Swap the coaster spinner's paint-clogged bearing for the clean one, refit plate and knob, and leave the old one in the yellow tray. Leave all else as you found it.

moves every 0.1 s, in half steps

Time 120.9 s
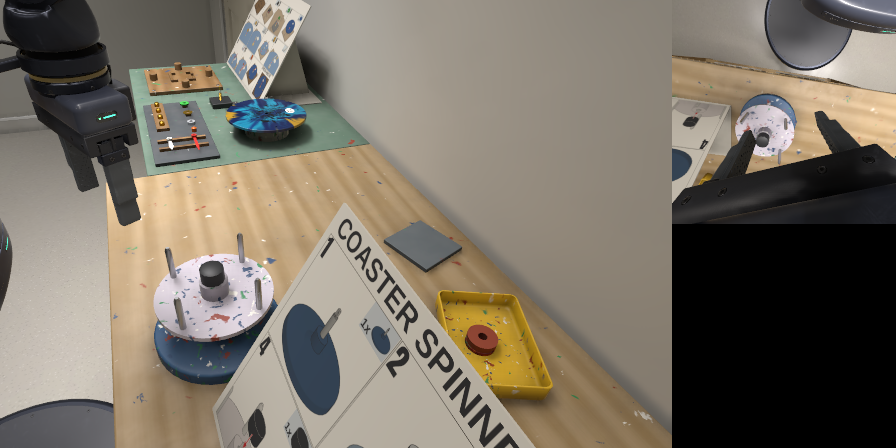C538 R442574349500600500424500565080e371470345

done
